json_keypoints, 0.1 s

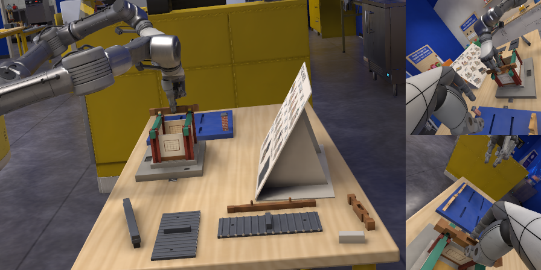R 641 157 137, 1 3 -100, 10 99 3, 3, tips 16 36 134, 17 61 135, 7 49 68, -11 47 60. L 598 424 239, 16 -23 -96, -56 78 -28, 22, tips 14 -24 134, 17 -78 135, 7 -47 80, -11 -43 71. Base. Camera 724 -1599 536, 0 96 -27, 99 -3 -11
{"right": {"points": [639.6, 153.7, 257.1, 639.8, 146.0, 136.8, 642.2, 168.9, 137.5], "thumb": [16.2, 35.9, 133.9], "index": [17.3, 61.4, 135.4], "middle": [7.1, 48.9, 68.1], "ring": [-10.7, 47.0, 60.3]}, "left": {"points": [578.6, 451.1, 354.3, 586.2, 440.0, 233.2, 609.6, 407.1, 245.0], "thumb": [14.2, -23.9, 134.1], "index": [16.5, -77.5, 135.4], "middle": [6.6, -46.9, 79.9], "ring": [-10.8, -43.4, 70.9]}, "base": [0.0, 0.0, 0.000]}

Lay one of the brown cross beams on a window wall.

{"right": {"points": [640.4, 153.3, 253.0, 640.7, 147.2, 132.8, 642.7, 167.1, 133.4], "thumb": [19.8, 65.7, 121.2], "index": [23.2, 31.4, 120.4], "middle": [7.1, 49.0, 68.0], "ring": [-10.7, 47.0, 60.4]}, "left": {"points": [578.9, 451.0, 354.2, 586.5, 439.8, 233.1, 609.8, 407.0, 244.8], "thumb": [14.0, -24.0, 134.0], "index": [16.4, -77.1, 135.3], "middle": [6.2, -47.3, 79.7], "ring": [-10.8, -43.3, 70.3]}, "base": [-0.2, -0.1, 0.000]}
